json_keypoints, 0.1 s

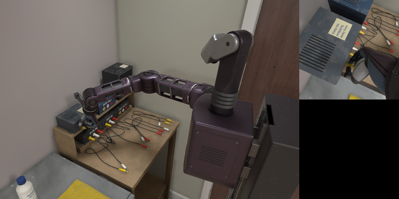R 640 -108 958, 43 51 -75, -15 -78 -61, 0, tips 13 30 89, 15 47 91, 6 38 53, -8 36 47, -18 35 43. Base. Camera 56 538 1619, 30 -80 -51, -93 -37 3
{"arm": {"points": [588.3, -168.5, 1048.3, 641.2, -100.1, 964.6, 638.2, -115.6, 952.4], "thumb": [13.2, 30.3, 89.5], "index": [15.4, 47.4, 91.4], "middle": [5.7, 37.9, 52.8], "ring": [-8.3, 36.3, 46.7], "little": [-18.3, 35.4, 42.5]}, "base": [0.0, 0.0, 0.000]}

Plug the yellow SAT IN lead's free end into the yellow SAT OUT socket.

{"arm": {"points": [584.2, -168.8, 1047.6, 637.4, -100.2, 964.1, 634.4, -115.7, 951.9], "thumb": [17.7, 52.2, 74.5], "index": [21.5, 25.9, 73.3], "middle": [5.7, 37.5, 53.4], "ring": [-8.5, 36.1, 46.5], "little": [-18.0, 35.4, 42.4]}, "base": [0.2, 0.0, 0.000]}
